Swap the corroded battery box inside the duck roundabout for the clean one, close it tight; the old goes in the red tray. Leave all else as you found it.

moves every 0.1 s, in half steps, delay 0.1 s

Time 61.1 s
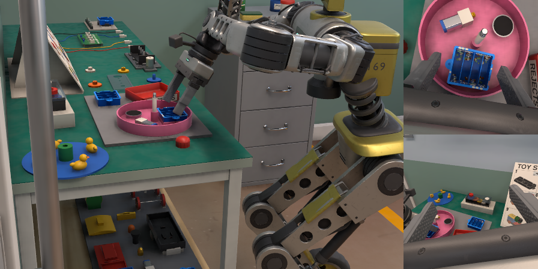C522 R490555646427507432433478571110e530609726 L489621581452586484468500595086e536567521

hold
hold
hold
L500500500500500500485
hold
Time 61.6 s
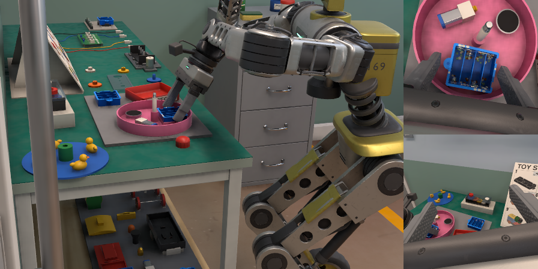C522 R490555646427507432433478571110e530609726 L489623581452586484469500595086e536568521

hold
hold
L500488500
L500468500e508476497
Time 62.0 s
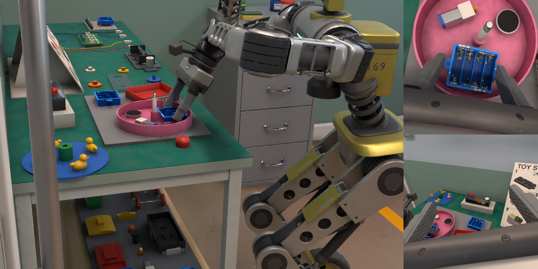C522 R490555646427507432433478571110e530609726 L489622581452586484469500595076e536568521

L500446500
L500432500
L497428506500506500500
L492434521500518500500
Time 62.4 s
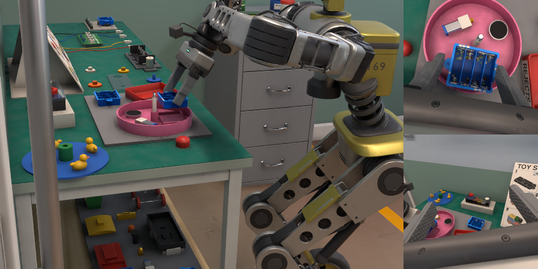C522 R490555646427507432433478571110e530609726 L489609582451586485470500595076e538561521

L484454542500536500500
L474478565500554500500
L467496581500568500500
L466500587500574500500
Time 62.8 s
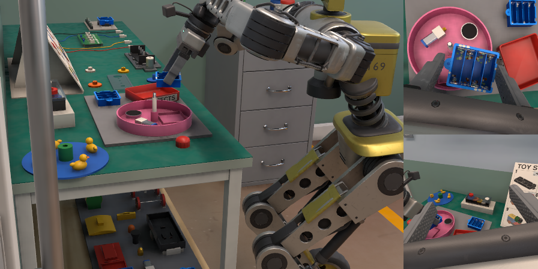C522 R490555646427507432433478571110e530609726 L484602594449586503506500600076e535561525

L468500589502576500500e476512524
L470500589502576502500
L472500585500574502500
L473502581500572502500
